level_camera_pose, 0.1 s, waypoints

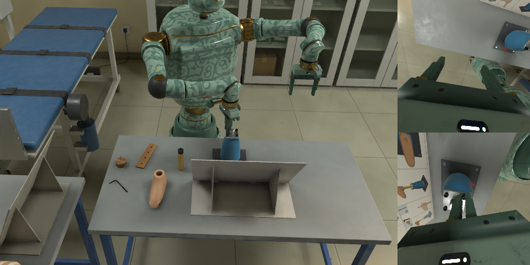R 142 965 1241, 0 100 -1, -35 1 94, 9. L 450 805 1290, 0 100 -1, -100 0 3, 85. Base. Camera 1868, 1 62 78, 100 -1 0
R535741560500600499465501594009 L612701572500600499400500503085 B500500500

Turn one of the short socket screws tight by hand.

R536741560501600500557500582000 L612701572500600499400500502085 B500499500
